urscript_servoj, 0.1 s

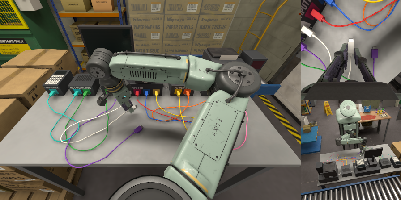R joints 43 105 -78 124 99 -102 134, 617 94 68, 16 -20 -97, -79 -61 -1, 16. Torso joints 614. Base. Head 0 45. Camera 237 0 496, 71 0 -71, 0 -100 0
servoj([0.7510, 1.8402, -1.3528, 2.1713, 1.7234, -1.7717, 2.3455])
rq_move(221)
set_torso([0.614])
set_base([0.000, 0.000, 0.0000])
set_head([0.0005, 0.7854])

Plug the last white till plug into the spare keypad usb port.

servoj([0.8236, 1.8329, -1.2726, 2.1665, 1.7182, -1.7827, 2.0499])
rq_move(255)
